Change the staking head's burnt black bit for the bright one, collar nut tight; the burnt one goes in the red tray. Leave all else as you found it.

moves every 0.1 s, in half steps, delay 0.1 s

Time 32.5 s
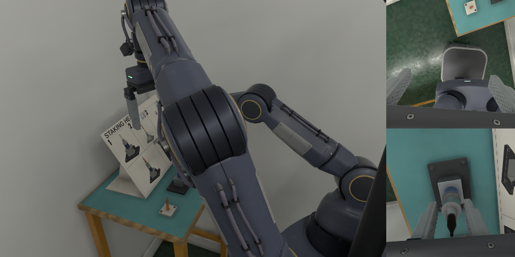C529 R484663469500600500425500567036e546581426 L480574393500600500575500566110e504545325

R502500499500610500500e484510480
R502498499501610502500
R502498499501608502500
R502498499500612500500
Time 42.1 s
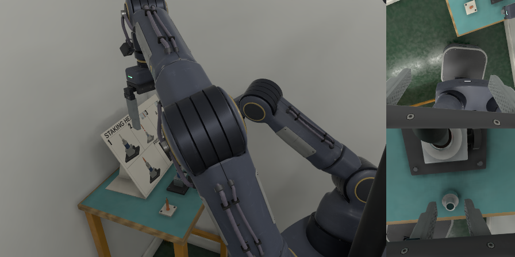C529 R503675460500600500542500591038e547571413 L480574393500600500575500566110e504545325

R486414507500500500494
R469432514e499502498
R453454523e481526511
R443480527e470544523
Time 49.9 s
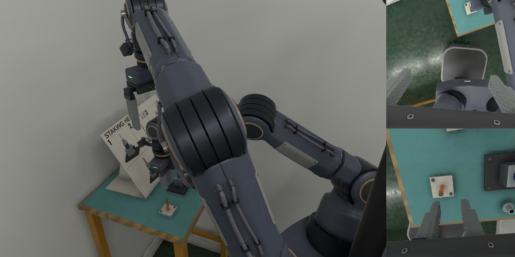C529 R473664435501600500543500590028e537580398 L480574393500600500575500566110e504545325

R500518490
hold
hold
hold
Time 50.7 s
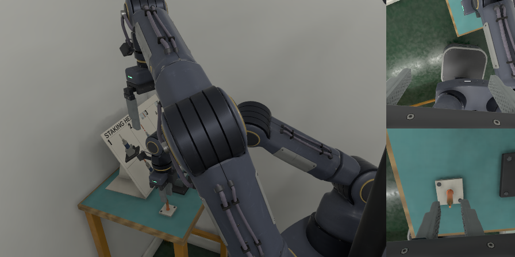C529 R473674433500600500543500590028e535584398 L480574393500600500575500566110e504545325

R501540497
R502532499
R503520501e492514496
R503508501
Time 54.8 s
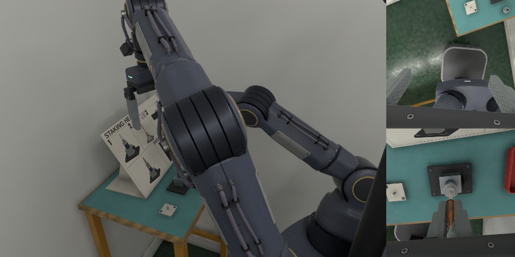C529 R483651469500600500542500591009e543580419 L480574393500600500575500566110e504545325

R503508501
R502510499
R503512498
R502512499
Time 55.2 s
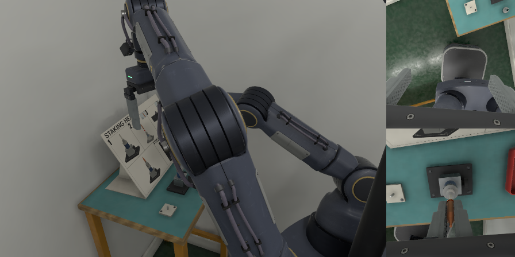C529 R484653469500600500542500591009e542581419 L480574393500600500575500566110e504545325

R502510499
R502510499
R502510499
R502510499
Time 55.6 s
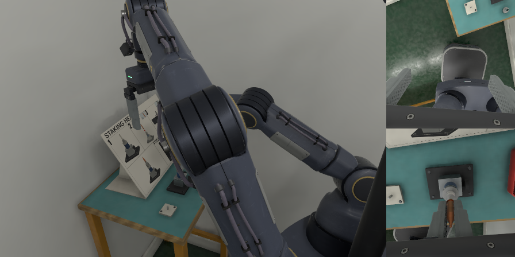C529 R483656469500600500542500591009e542582419 L480574393500600500575500566110e504545325

R502510499
R502510499
R502510499
R502510499
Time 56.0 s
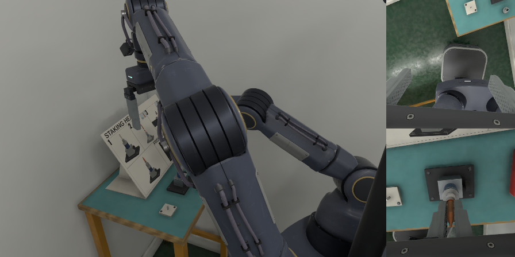C529 R483658469500600500542500591009e542582419 L480574393500600500575500566110e504545325

R502510499
hold
hold
hold
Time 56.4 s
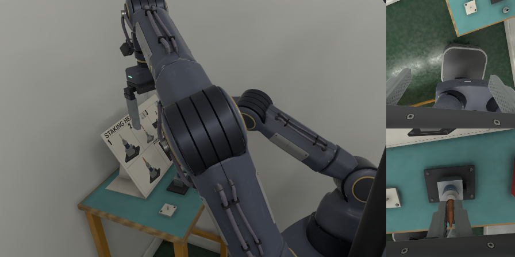C529 R483659469500600500542500591009e541583419 L480574393500600500575500566110e504545325

R502500499501500502519
hold
hold
hold
hold
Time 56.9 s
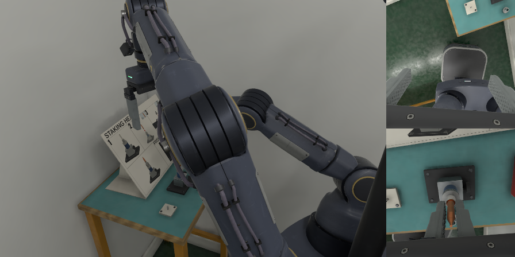C529 R483660469500600501542500591027e541582419 L480574393500600500575500566110e504545325

hold
R512496497
R528496488
R546496478e516460474
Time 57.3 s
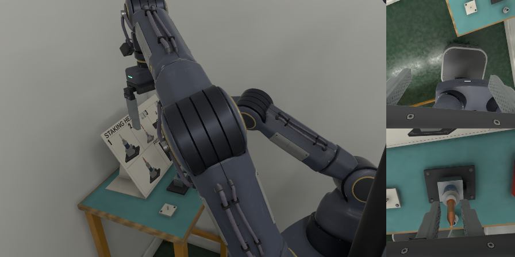C529 R485660468500600501542500591028e543579417 L480574393500600500575500566110e504545325

R558496472e523452467
R566504469500500500514e528450471
R566516469e527458476
R553538475e513480487
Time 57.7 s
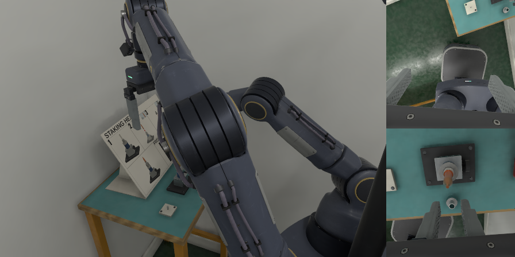C529 R497660463499600501542500591028e549569411 L480574393500600500575500566110e504545325

R531564486e493508500
R514570493e481524511
R506556498e482524512
R502530499e488516508
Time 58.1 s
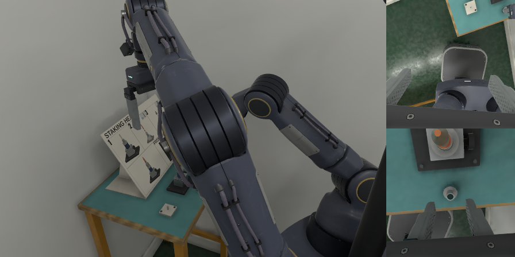C529 R503673460500600500542500591042e547571412 L480574393500600500575500566110e504545325

R503514498e493510505
Re497504502
hold
hold
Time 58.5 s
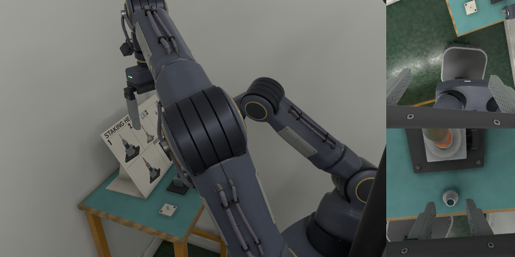C529 R503676460500600501542500591042e546572412 L480574393500600500575500566110e504545325

R502518499
R500538500
R502546499
R502542499
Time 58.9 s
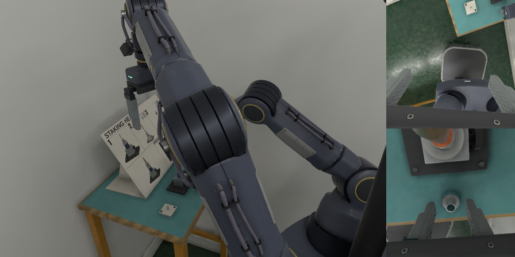C529 R502683460500600501542500591042e544576413 L480574393500600500575500566110e504545325

R502526499
R502512499
R502502499
hold
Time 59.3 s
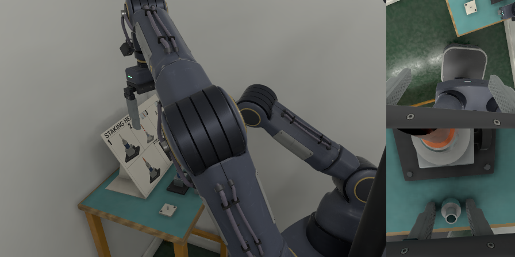C529 R503687460500600501542500591042e543578414 L480574393500600500575500566110e504545325

R502498499498500501478
hold
hold
hold
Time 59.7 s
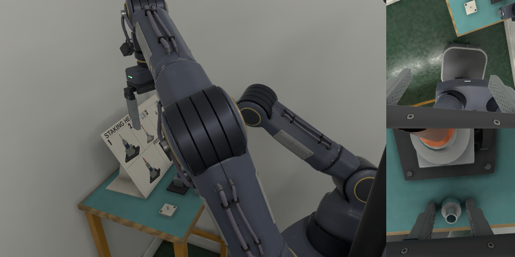C529 R503687460499600500542500591029e543578415 L480574393500600500575500566110e504545325

hold
hold
hold
R503498501500500500494
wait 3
R502480499
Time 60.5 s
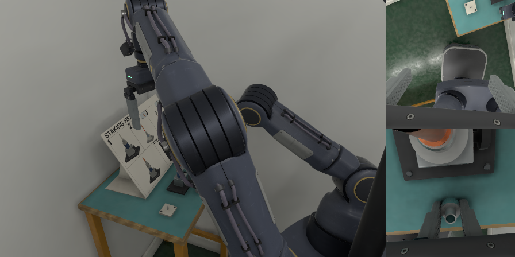C529 R503687460500600500542500591025e543578415 L480574393500600500575500566110e504545325

R502458499
R502434499
R502416499502496499500e521464478
R500406500500478500500e528462484
